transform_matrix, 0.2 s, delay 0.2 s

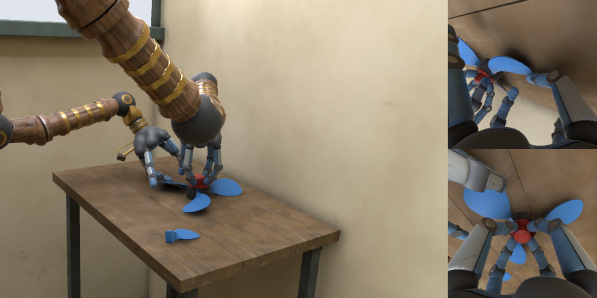R 664 108 62, 0 -1 -100, 37 -93 1, 35, tips 0 -27 179, 27 1 178, 0 28 179, -28 0 179. L 657 235 35, 40 -53 -75, -46 60 -66, 31, tips 0 25 179, 146 0 157, 0 -25 179, -143 0 160. Base. Camera -171 -1041 550, 60 75 -27, 79 -61 7
right matrix: 0.930 0.367 0.002 0.664 0.367 -0.930 -0.006 0.108 -0.001 0.006 -1.000 0.062; gripper: 0.035; thumb: 0.000 -0.027 0.179; index: 0.027 0.001 0.178; middle: 0.000 0.028 0.179; ring: -0.028 0.000 0.179
left matrix: -0.796 -0.456 0.398 0.657 -0.605 0.598 -0.526 0.235 0.002 -0.660 -0.752 0.035; gripper: 0.031; thumb: 0.000 0.025 0.179; index: 0.146 0.000 0.157; middle: 0.000 -0.025 0.179; ring: -0.143 0.000 0.160
base: 0.000 0.000 0.000

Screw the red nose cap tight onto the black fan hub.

right matrix: 0.441 0.898 0.000 0.665 0.898 -0.441 -0.005 0.107 -0.004 0.002 -1.000 0.063; gripper: 0.046; thumb: 0.000 -0.032 0.179; index: 0.033 0.001 0.179; middle: 0.000 0.033 0.179; ring: -0.034 0.000 0.179
left matrix: -0.796 -0.456 0.398 0.657 -0.605 0.598 -0.525 0.235 0.001 -0.659 -0.752 0.035; index: 0.146 0.000 0.158; ring: -0.147 0.000 0.157
